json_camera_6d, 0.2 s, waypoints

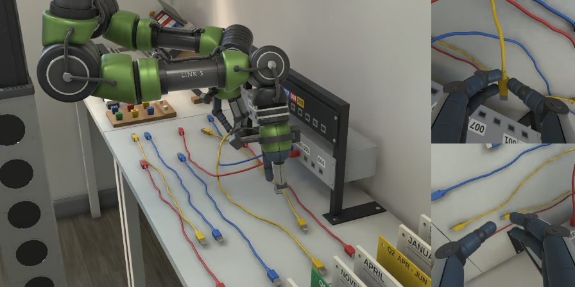R 120 73 1165, 10 73 68, -11 -67 73, 18, tips 0 -18 146, 12 17 147, -12 17 147. L 43 -40 1507, 20 89 41, -70 -16 70, 7, tips 0 13 144, 12 -10 146, -12 -11 147. Base. Camera 1527, -3 -90 -43
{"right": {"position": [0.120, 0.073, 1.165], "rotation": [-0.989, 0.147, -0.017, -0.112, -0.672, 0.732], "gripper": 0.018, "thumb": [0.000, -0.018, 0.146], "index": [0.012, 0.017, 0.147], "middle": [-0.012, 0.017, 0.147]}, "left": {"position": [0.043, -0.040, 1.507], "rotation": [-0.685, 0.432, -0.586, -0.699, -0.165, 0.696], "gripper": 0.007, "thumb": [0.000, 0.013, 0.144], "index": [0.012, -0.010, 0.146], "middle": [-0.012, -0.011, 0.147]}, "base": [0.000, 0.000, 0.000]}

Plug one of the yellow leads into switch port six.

{"right": {"position": [0.120, 0.073, 1.166], "rotation": [-0.989, 0.147, -0.017, -0.113, -0.672, 0.732], "gripper": 0.018, "thumb": [0.000, -0.018, 0.146], "index": [0.012, 0.017, 0.147], "middle": [-0.012, 0.018, 0.147]}, "left": {"position": [0.061, -0.029, 1.489], "rotation": [-0.810, 0.364, -0.460, -0.554, -0.217, 0.804], "gripper": 0.000, "thumb": [0.000, -0.003, 0.137], "index": [0.012, 0.003, 0.141], "middle": [-0.012, 0.004, 0.140]}, "base": [0.000, 0.000, 0.000]}
